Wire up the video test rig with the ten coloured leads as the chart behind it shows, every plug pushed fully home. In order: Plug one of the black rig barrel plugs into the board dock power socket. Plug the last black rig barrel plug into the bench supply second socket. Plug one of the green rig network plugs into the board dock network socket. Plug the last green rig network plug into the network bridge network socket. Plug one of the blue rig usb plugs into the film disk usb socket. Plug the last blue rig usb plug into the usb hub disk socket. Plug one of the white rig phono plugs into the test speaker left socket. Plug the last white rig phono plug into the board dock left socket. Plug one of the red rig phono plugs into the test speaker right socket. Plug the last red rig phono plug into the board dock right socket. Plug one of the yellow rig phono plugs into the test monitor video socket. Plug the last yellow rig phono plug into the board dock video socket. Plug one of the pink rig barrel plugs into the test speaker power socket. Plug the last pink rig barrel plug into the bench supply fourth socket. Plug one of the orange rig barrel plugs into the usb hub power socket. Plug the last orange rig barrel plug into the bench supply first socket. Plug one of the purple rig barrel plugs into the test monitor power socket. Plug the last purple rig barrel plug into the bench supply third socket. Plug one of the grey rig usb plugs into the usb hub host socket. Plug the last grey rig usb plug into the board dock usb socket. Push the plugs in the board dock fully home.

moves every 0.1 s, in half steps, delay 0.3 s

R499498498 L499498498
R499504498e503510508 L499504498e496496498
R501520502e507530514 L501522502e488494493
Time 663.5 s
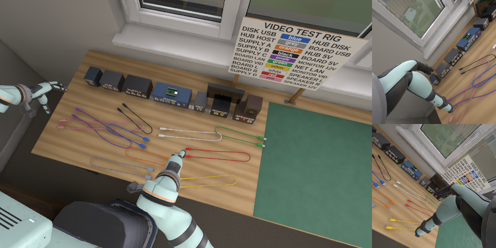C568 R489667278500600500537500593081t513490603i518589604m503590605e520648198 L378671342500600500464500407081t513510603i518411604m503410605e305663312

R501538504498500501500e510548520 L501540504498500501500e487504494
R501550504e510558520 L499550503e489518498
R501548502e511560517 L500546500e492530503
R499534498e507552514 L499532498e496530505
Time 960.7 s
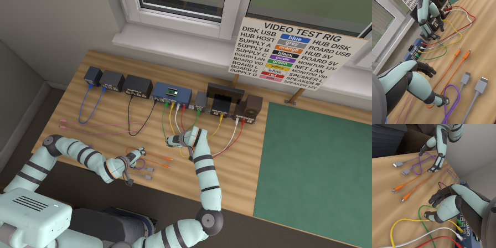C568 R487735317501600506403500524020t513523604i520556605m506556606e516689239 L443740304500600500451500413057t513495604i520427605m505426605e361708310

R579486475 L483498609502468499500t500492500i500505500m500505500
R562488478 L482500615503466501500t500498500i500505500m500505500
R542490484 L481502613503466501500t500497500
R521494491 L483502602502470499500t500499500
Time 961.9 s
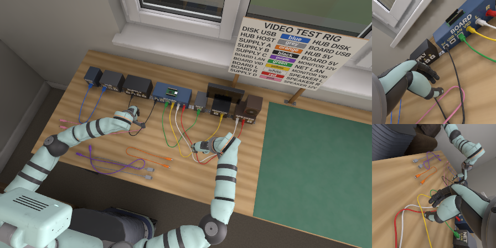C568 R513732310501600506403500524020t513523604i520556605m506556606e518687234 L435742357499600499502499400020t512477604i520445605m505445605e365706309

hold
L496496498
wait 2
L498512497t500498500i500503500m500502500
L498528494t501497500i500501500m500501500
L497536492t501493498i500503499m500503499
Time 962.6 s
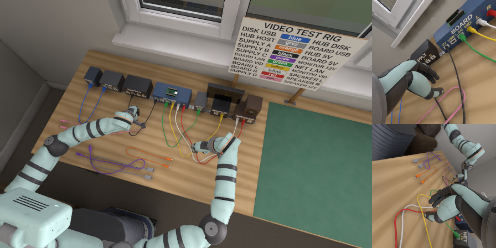C568 R513732310501600506403500524020t513523604i520556605m506556606e518687234 L435742357500600500502500400020t512477604i520444605m505445605e364706309

L497536492t500499500i500501500m500501500
L497530495t500497499i500502499m500502499
L496524498t500502501i500500501m500500501
L498518497t500499500i500501500m500501500
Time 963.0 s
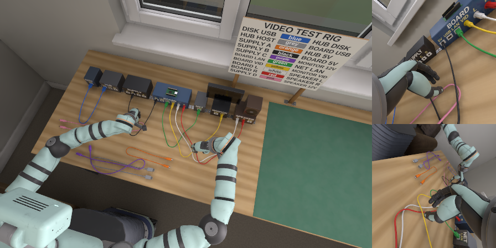C568 R513732310501600506403500524020t513523604i520556605m506556606e518687234 L435750356500600500502500400013t513473603i520447605m505447605e364711308

L498512497t500495499i500502500m500503499
Lt500501500i501500500m500499500
Li500499500m500499500
L496498498
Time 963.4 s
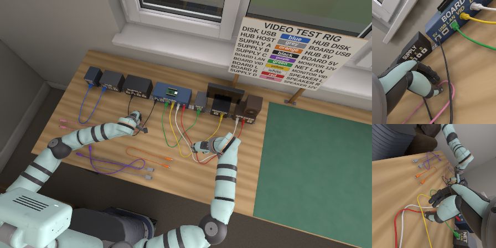C568 R513732310501600506403500524020t513523604i520556605m506556606e518687234 L435755356499600500502500400012t513472604i520448605m505448605e364713308

Lt500502501
Lt500499501i500501501m500502501
Lt500497500i500504500m500504500
Lt500496500m500505500
Lt500495500i500506500m500505500
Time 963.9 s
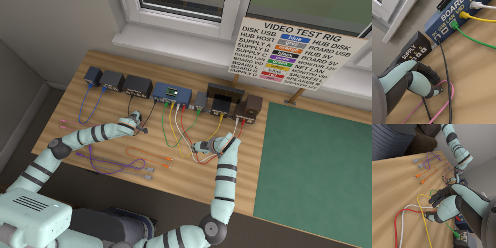C568 R513732310501600506403500524020t513523604i520556605m506556606e518687234 L435755356500600500502500400013t513473604i520448605m505447605e364714308

Li500505500m500505500
Lt500496500i500505500m500505500
Lt500495500i500506500m500505500
Lt500495500i500506499m500505500
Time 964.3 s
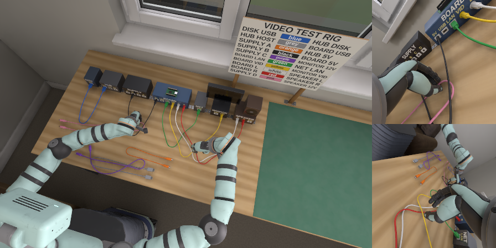C568 R513732310501600506403500524020t513523604i520556605m506556606e518687234 L435755356500600500502500400004t513470605i520453606m505453605e364714308

Lt500495500i500506499m500505500
Lt500493499i500505498m500505499
Lt500492499
Lt500492497i499502499m500503498
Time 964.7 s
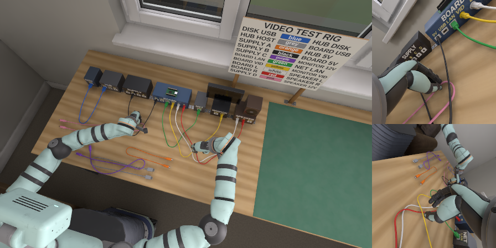C568 R513732310501600506403500524020t513523604i520556605m506556606e518687234 L435755356500600500502500400000t513467605i521458605m505458606e364713308

Lt501488496i498503499m499505497
Lt501486496i498504499m499507497
Lt501486496
hold
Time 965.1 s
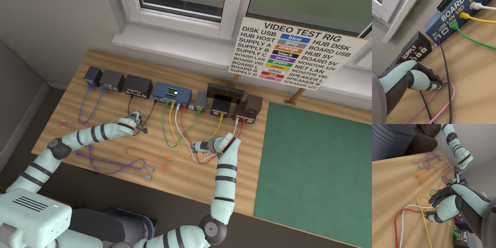C568 R513732310501600506403500524020t513523604i520556605m506556606e518687234 L435755356500600500502500400000t513466606i520460604m505459606e364713308

Lt501486495i499504498m499507496
hold
hold
L493494500
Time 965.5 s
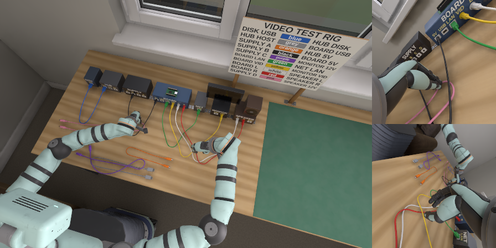C568 R513732310501600506403500524020t513523604i520556605m506556606e518687234 L435755356500600500502500400000t512465606i520462604m505460606e364713308

L490486499
L482482498
L473482496
L472484497
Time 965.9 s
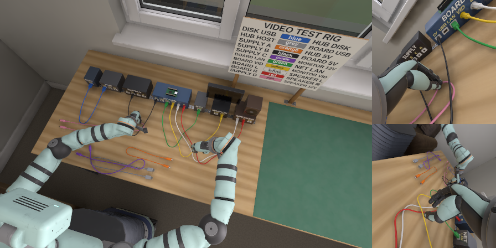C568 R513732311501600506403500524020t513523604i520556605m506556606e518687234 L434754356500600500502500400000t512461604i521462604m504462605e363713308

L476488496
L484492498t500501500i499498501m502497500
hold
hold
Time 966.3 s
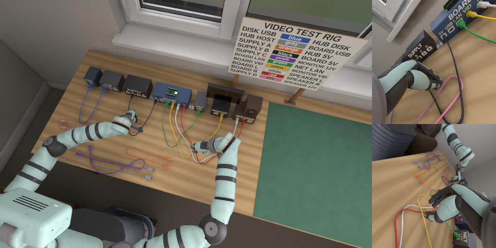C568 R513732310501600506403500524020t513523604i520556605m506556606e518687234 L429751356500600500502500400000t512461604i521461604m504462605e357713310

Lt500501500
Li499501500
Lm499499501
Lm499498501
Lt500501499i500500499
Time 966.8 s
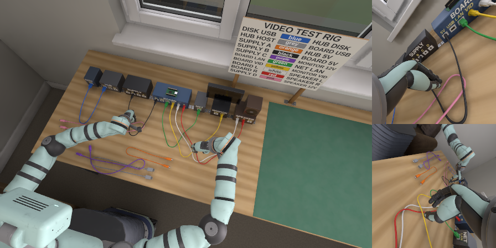C568 R513732310501600506403500524020t513523604i520556605m506556606e518687234 L429751356500600500502500400000t513462604i520458606m505460605e357713310

hold
hold
Lt501498499m500499500
L497496495
L499496484500494500500t501501500i502493502m500496501
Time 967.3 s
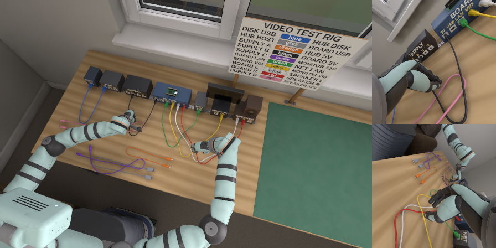C568 R513732310501600506403500524020t513523604i520556605m506556606e518687234 L429751356500600500502500400000t512463604i520460605m504459605e357713310

L500494471500490500500t500509500i502490501m499490501e508496497
L502494463502488499500t500514500i502487501m500486501e509496496
L501496461500488500500i501488501
L500498464498488501500i500493499
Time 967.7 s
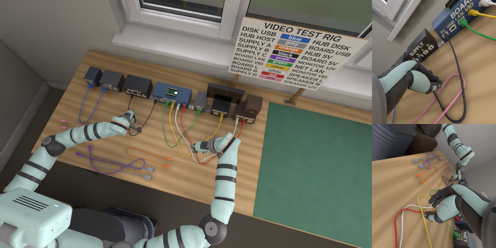C568 R513732310501600506403500524020t513523604i520556605m506556606e518687234 L429751354500600500505500400000t513463603i521458606m504458605e357713310

L501502468500490500500i499497499m501498500
L500510481500494500500t500500501i499500499
L497516492i499500500
L498514497m500501500
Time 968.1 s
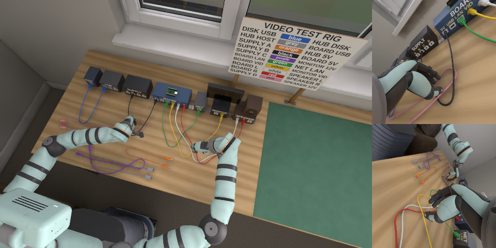C568 R513732310501600506403500524020t513523604i520556605m506556606e518687234 L430751346500600500514500401018t512476603i522446606m504445606e359713309

L498512497i499501500
Lt500499500m500501500
L497500499
hold
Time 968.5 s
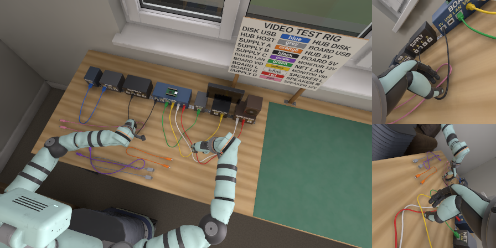C568 R513732310501600506403500524020t513523604i520556605m506556606e518687234 L430754344499600500516500401018t512476604i521446606m505446606e359715309

hold
Lm501500500
hold
Lt501499500
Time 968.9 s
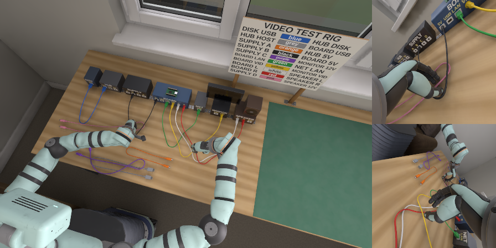C568 R513732310501600506403500524020t513523604i520556605m506556606e518687234 L430755344500600500516500401017t512476604i520447605m505446605e359715309

Lm500500499
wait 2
Lt500495500i500505500m500504501
hold
Lt500494500i500506500
Lt500494500i500506500m500506500
Lt500494500i500506500m500506500
Lt501493499i500506499m500506499
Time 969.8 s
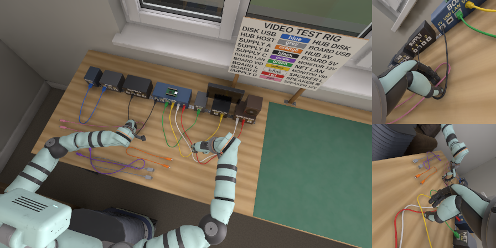C568 R513732310501600506403500524020t513523604i520556605m506556606e518687234 L430755344500600500516500401011t512474605i520450606m506450606e359715309

Lt501492499i500507498m500506499
Lt500492499m500506499
Lm499506499
Lt501493498i499501500m499503499
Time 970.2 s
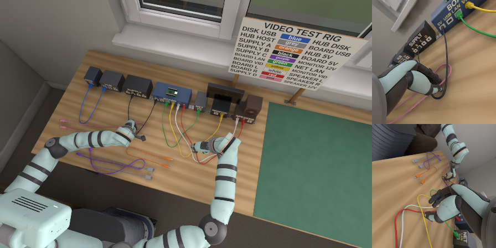C568 R513732310501600506403500524020t513523604i520556605m506556606e518687234 L430755344500600500516500401001t512470605i520457606m506455606e359715309

Lt501488496i498503499m499505497
Lt501485495i498505499m499507497
L496500498
hold
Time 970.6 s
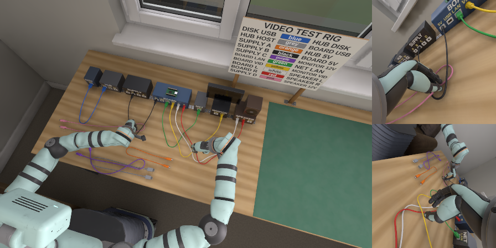C568 R513732310501600506403500524020t513523604i520556605m506556606e518687234 L430755344500600500516500401000t512469606i521459605m506457606e360715309

hold
hold
L496490498
L496482498
L498474497t502484495
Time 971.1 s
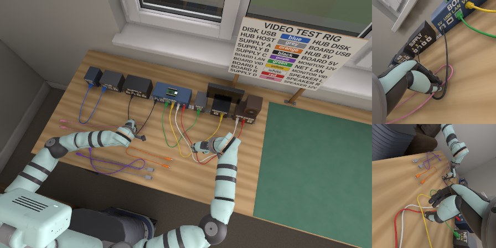C568 R513732310501600506403500524020t513523604i520556605m506556606e518687234 L430755344500600500516500401000t512470606i520461605m505458606e359715309

L498472497
L497472499
L496476498
L496486498m499507496
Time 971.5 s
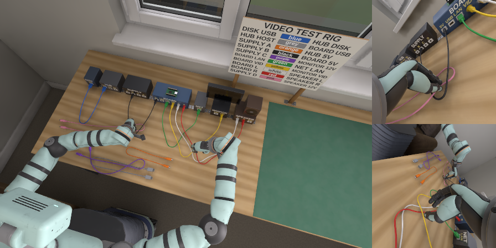C568 R513732310501600506403500524020t513523604i520556605m506556606e518687234 L430750344500600500516500401000t512469606i520461605m505458606e360713309

hold
L499496498
hold
hold
